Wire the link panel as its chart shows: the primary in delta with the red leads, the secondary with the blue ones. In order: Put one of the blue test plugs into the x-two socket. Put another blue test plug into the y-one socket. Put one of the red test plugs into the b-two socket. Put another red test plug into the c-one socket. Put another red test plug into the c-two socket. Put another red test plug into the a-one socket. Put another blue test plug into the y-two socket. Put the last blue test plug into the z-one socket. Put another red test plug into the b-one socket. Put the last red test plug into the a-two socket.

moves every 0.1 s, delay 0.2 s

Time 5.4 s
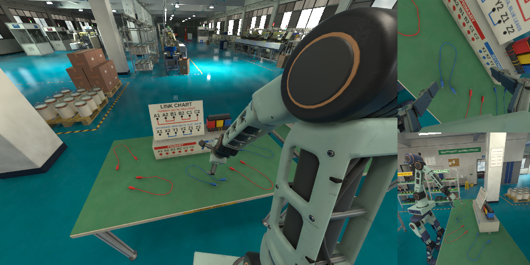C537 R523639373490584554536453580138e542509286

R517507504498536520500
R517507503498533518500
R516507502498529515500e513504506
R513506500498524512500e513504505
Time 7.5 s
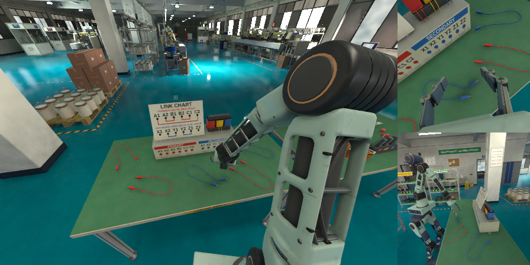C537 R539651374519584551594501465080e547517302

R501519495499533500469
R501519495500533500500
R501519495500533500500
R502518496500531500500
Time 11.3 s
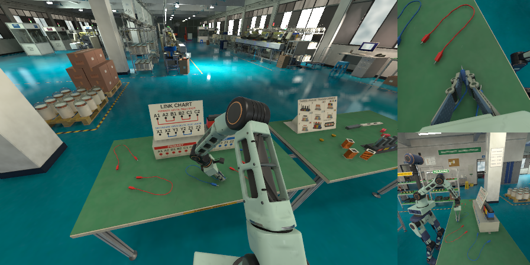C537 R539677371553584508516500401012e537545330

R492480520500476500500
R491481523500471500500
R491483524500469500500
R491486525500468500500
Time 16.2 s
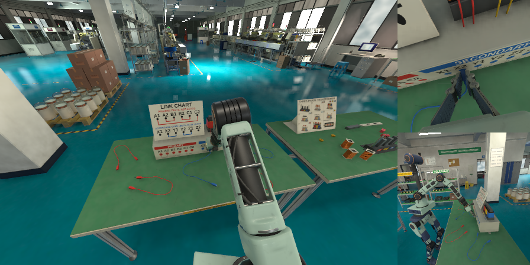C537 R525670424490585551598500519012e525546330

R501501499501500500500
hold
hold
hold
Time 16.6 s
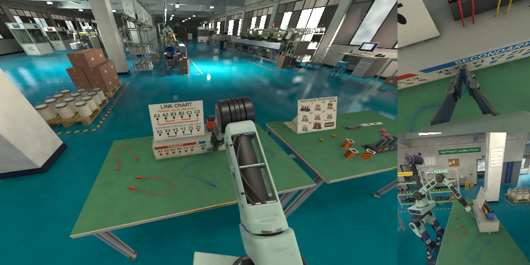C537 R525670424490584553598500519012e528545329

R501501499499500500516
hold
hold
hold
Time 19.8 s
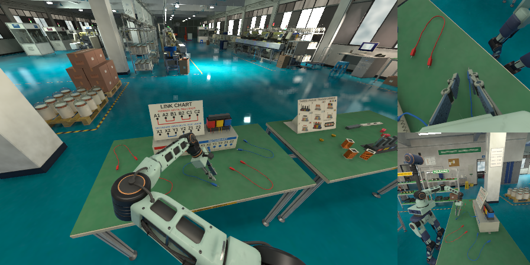C537 R525667364549585483467500406028e460587297

R500500498
R500500500500501500500
hold
hold
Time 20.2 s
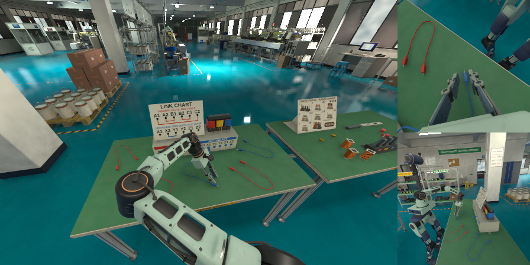C537 R525668363547586479460500408028e460588297

hold
R500503500
R500507500500501500500
R499514501500503500500
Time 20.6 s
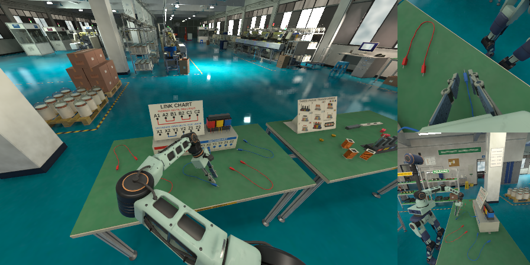C537 R525668363547586479459500409028e460588298

R499521501500504500500
R499522501500503500500
R499519501
R499515501
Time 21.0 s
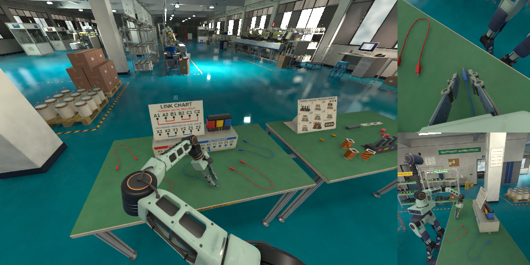C537 R525676363547585477455500411028e462592300

R500512500
R500508500
R500505500
R500505500500501500490
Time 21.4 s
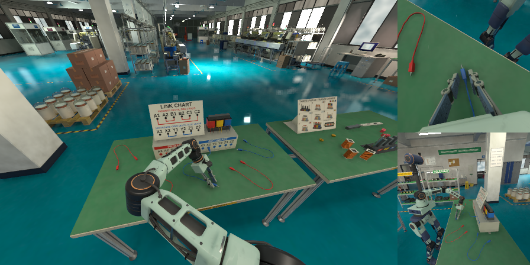C537 R525681364547585477455500411028e462595301

R500505500500501500490
R500505500500500501490
R501505500500500501491
R500505500500500500491e499506498
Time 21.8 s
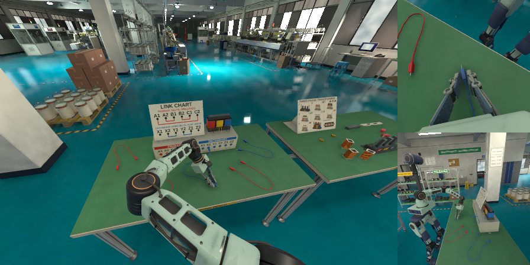C537 R525681364546585476454500411018e462594302

R499504499500500500487
hold
hold
hold
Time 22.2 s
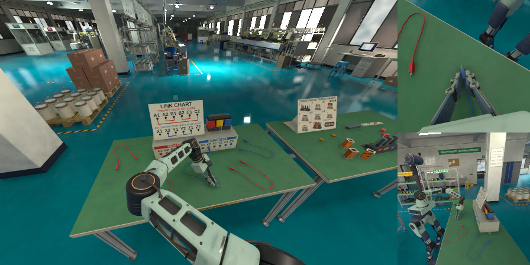C537 R525680364546585476454500411012e462595301

hold
R499503499
R500501500
R500496501500499500500
R500489503500498500500
R501482507500495500500
R502480510500491500500
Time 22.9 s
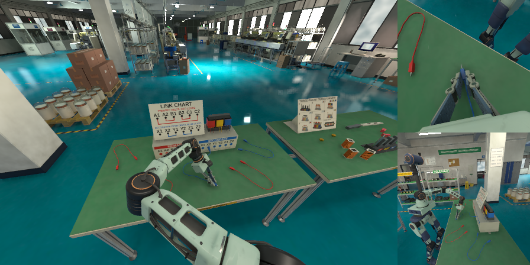C537 R525679364546585477455500411012e462593301

R502481514500484500500
R503483517500478500500e494489489
R503484520500473500500e493490487
R504486521500470500500
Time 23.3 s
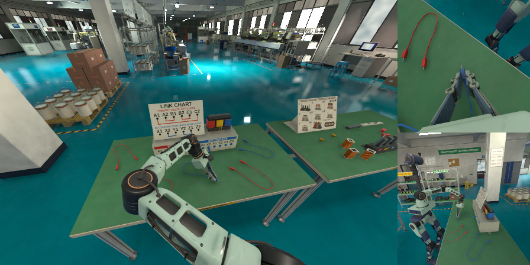C537 R526671369550586486472500404012e461588298

R504487521500469500500
R505488521501470500500
R505488522501470500500
R506488522500469499500e505470497
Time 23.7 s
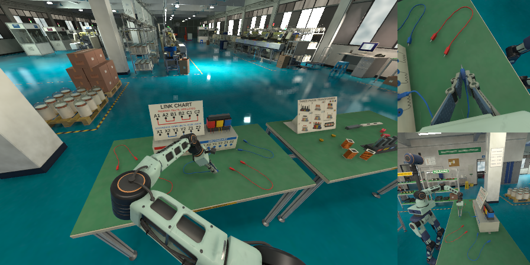C537 R528666378551586508517499402012e459580294

R506492522500469499500e512465504
R507496522500469500500e521456512
R507500522500469501500e534449522
R507503522500470501500
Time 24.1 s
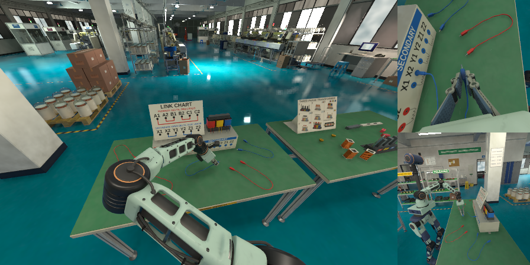C537 R531661388542586531560500420012e465564296

R507505519500474500500
R506504516500478500500
R504504515500480500500e571462528
R504503513500483500500e571470524
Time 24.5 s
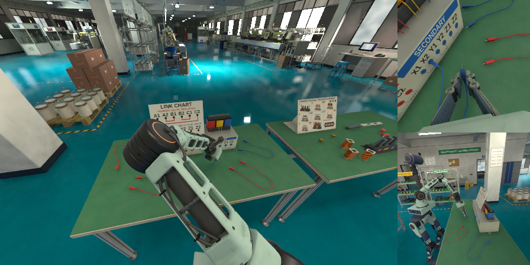C537 R534664396526586545587500451012e488543309

R503503510499486501500e572478520
R501502508499488501500e572484516
R501500510500488501500e561491512
R502501509500488500500e545498509
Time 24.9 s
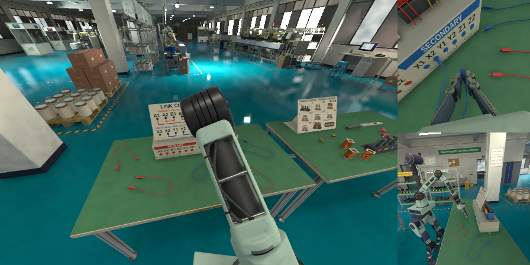C537 R536665402515586549596499472012e518533318

R502503511500486500500e540503509
R503506516500481501500e547509511
R505507521500478501500e550514512
R504508521500481501500e539516512
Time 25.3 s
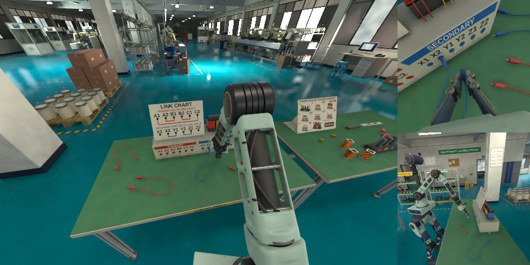C537 R537666406505586551600499492012e537534322

R502508519500486501500e524516511
R500508514500492500500e511513509
R500506509500497500500e503509506
R499503505e500505503
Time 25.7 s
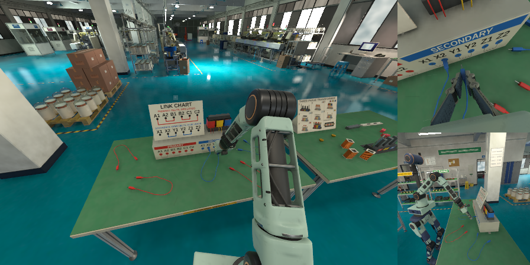C537 R539669415491586550599500517012e548541326

R499502502e499502501
Re499501501
R500500500
hold
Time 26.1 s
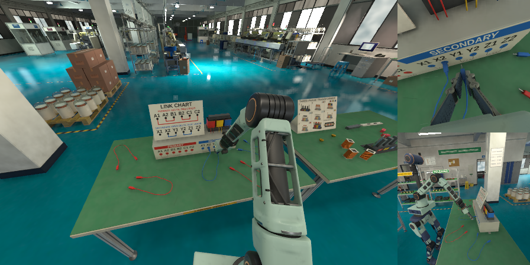C537 R538671417490586550598500519012e547542327

hold
hold
R499500502
R499500504
R498500507
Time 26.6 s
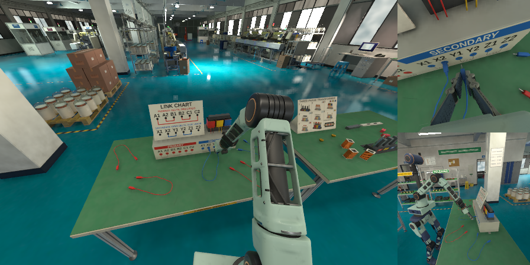C537 R538671417490586550598500519012e547542328

R497499510501499500500
R497499509
R498500508500500500500
R499500508
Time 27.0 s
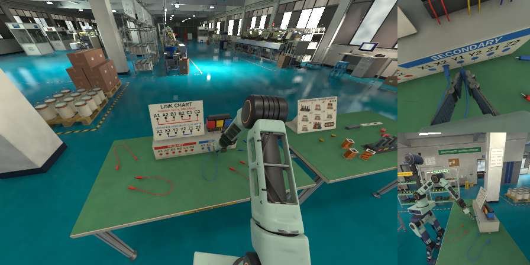C537 R537671421490586551598500520012e545544329

R498500508
R498500510e489505503
R498501512
R498500512
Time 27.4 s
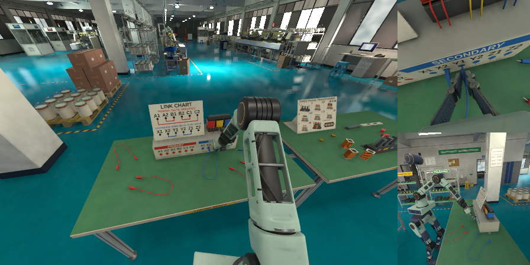C537 R537670424490586550598500520012e541545330

R497501514
R497501513
R498501513
hold
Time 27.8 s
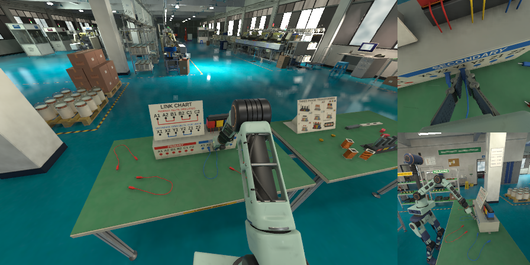C537 R536670426490586549598500519012e538547332

hold
R498501511
R498501509
R499501506
R499500503
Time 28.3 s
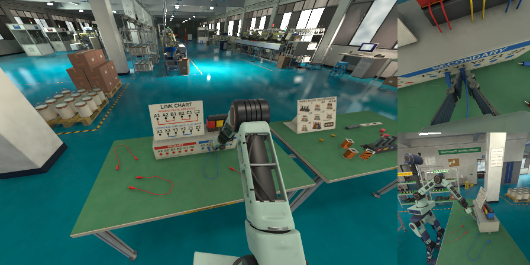C537 R536670426490586549598500519012e538547332

R500500501
R500500500
R500500499
hold
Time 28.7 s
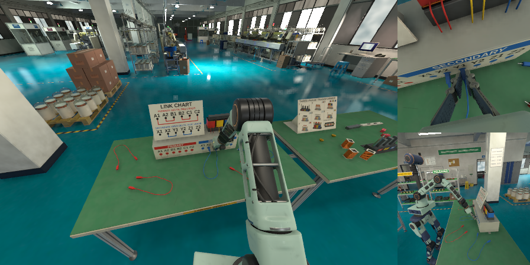C537 R536670425490586550598500519012e539546330

hold
R500500499500500500516
hold
hold
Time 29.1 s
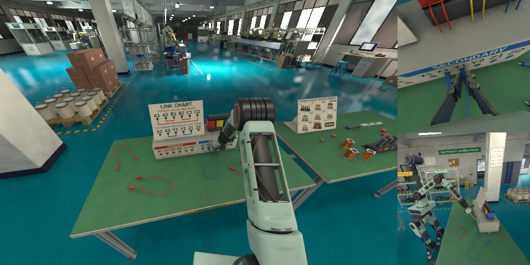C537 R536670425490586550598500519012e540546330

hold
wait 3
R500499499
R501496497
R502492494
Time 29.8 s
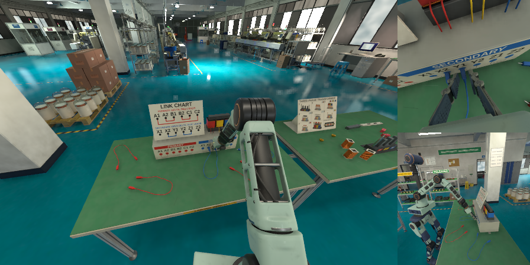C537 R536670425490586550598500519028e540546330

R505488489500497500500
R509485483500494500500
R516486475501489500500
R522489469501483501500
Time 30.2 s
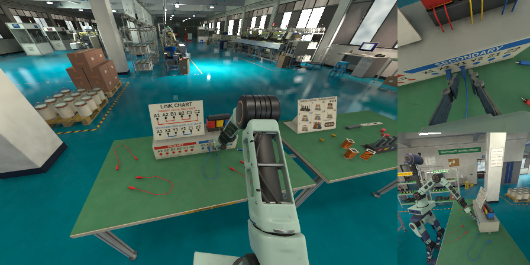C537 R538666421489586550597500522028e545540326

R528493466501477501500
R531498464501473501500
R532504462501472502500e555507478
R531508463501473502500e545511483
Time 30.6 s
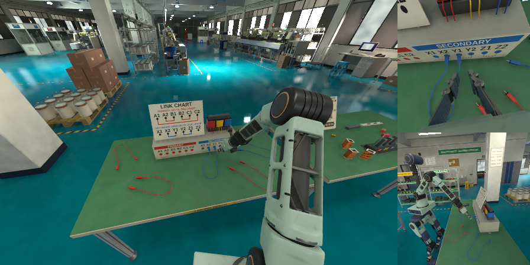C537 R548662407475585547588499548028e571537316

R527510467500476502500
R522510474500481501500
R516508483500487501500
R508505491500493500500
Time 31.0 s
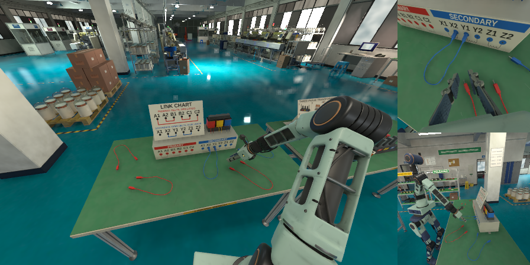C537 R560666392458584535564500577028e587542310

R503502496500497500500
hold
hold
hold
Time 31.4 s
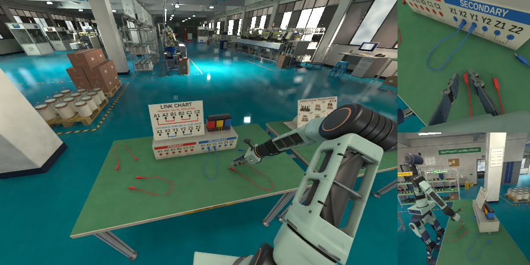C537 R564667388454583531556500583028e590543309

R500502500
R501506500
R501512499500499500500
R501517499500498500500
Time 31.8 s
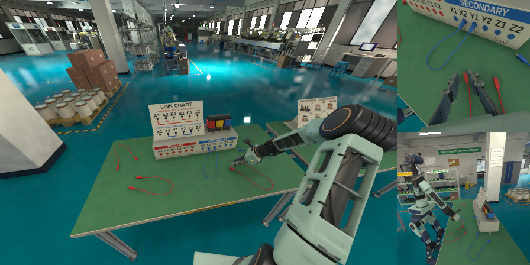C537 R564669388454583531556500583028e590544310

R501520499
R501519499500499500500
R501516499
R500513500
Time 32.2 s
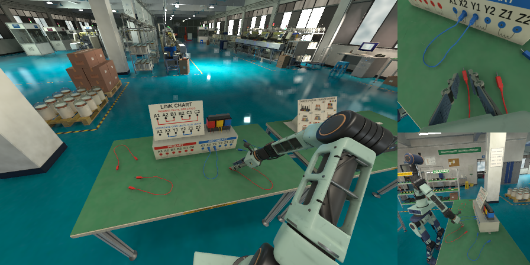C537 R564677387453583529554500584028e593550312

R500510500
R500509500
R500506500
R500504500
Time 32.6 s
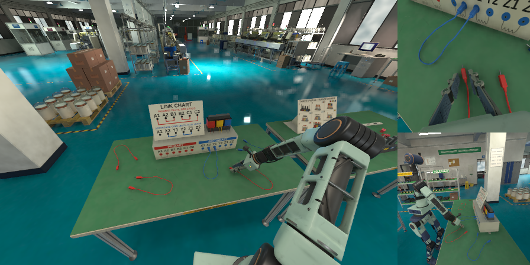C537 R564681388453583529553500585028e594554313

hold
R500504500499500499490
R500504500499500499490
R500504500500500500490
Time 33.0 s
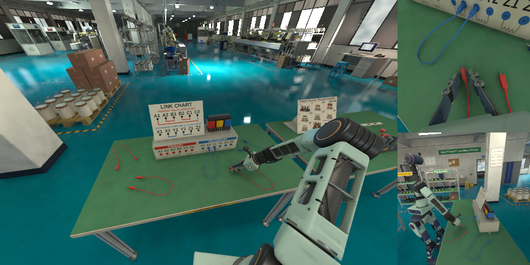C537 R564682388453583530553500585027e594554314

R500504499500500501490
R500503499499500500491
R499503499499500499487
hold
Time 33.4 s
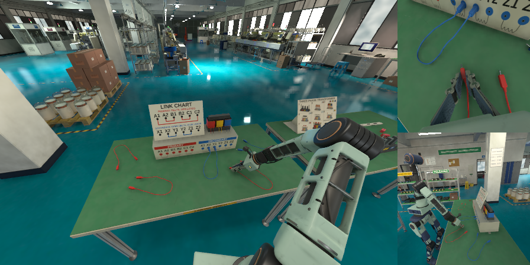C537 R564682388453583530553500585012e594555313

hold
hold
hold
R499502499
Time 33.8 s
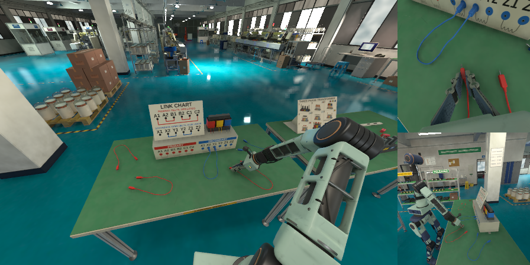C537 R564682388453583530554500584011e595554313

R499500499
R497494499
R493487500
R486480502500503500500
R477477503500506501500
R465476504500509501500
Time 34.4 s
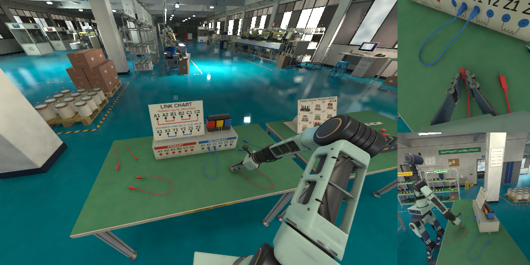C537 R562678388454584530554500584011e592550312

R455477505499511500500
R446478506499513500500
R443479507500514500500
R442482506500515500500
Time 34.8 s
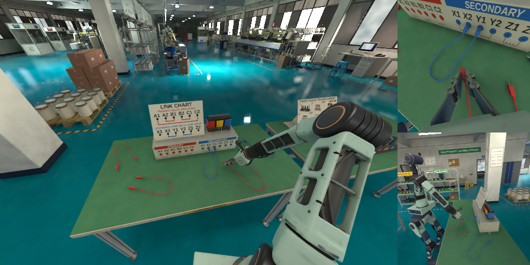C537 R546668390459584536566500575011e581539312

R442485506500516500500
R441492507500516500500
R440500507500516500500e457500516
R440507507500516500500
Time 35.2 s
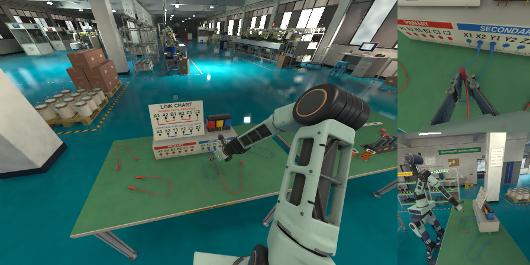C537 R520660393468584545582500557011e563532315

R441511507500515500500
R443513508500515500500e456518521
R446514508500514500500
R456513509501511500500
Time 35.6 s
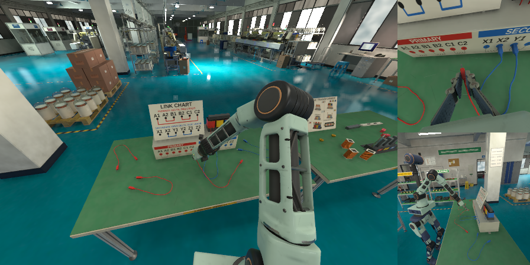C537 R494664397480584551593500536011e543537324

R466511510501508501500
R480509510500505501500
R490507509500502500500
R495504506
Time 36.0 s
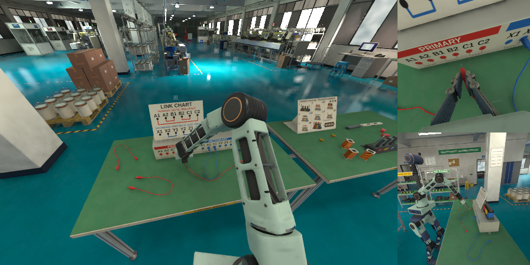C537 R476669401488584554598500521011e530546330

R498501503
hold
hold
R500500500500501500500
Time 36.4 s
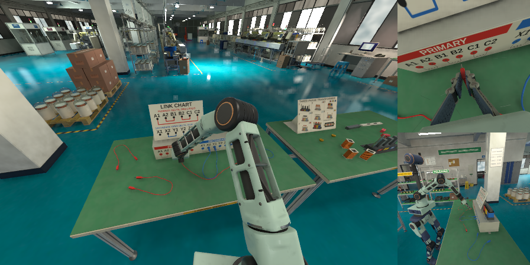C537 R474671403489584554598500520011e529547331

hold
hold
hold
hold
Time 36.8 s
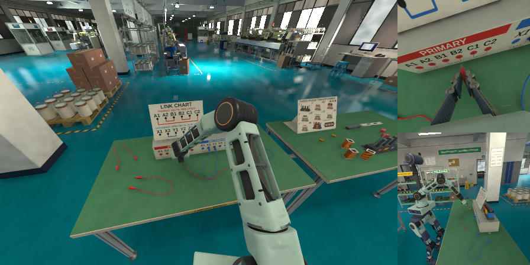C537 R474671404490584554598500519011e529547331

hold
R500500501
R499500503
R498500507
R497499510
R497499511
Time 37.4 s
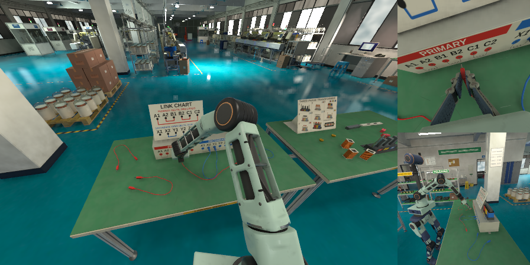C537 R474671404490584554598500519011e528548331

R498500509
R498500508
R498500507
R498500507
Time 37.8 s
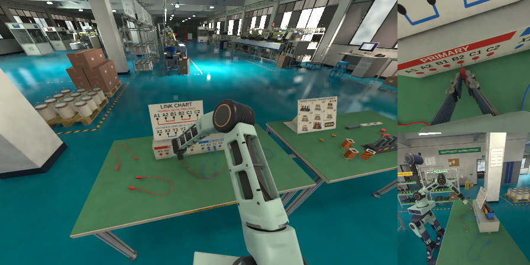C537 R473671409490584554598500519011e528550332

R498500508
R498500512
R497501513
R498501511
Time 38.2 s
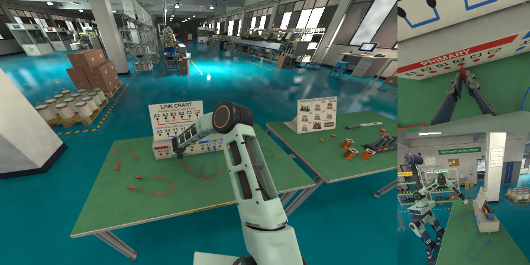C537 R472670412490584554598500519011e527552333

R498501512
R498501512
R497501513
hold
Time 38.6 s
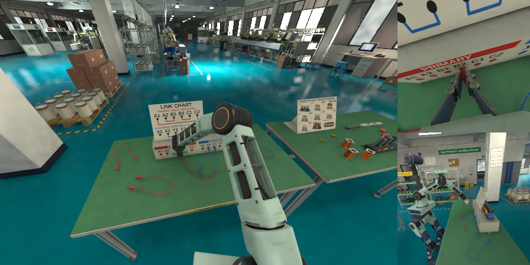C537 R472670414490584553598500519011e527553334

hold
R498501511
R498501509
R499501506
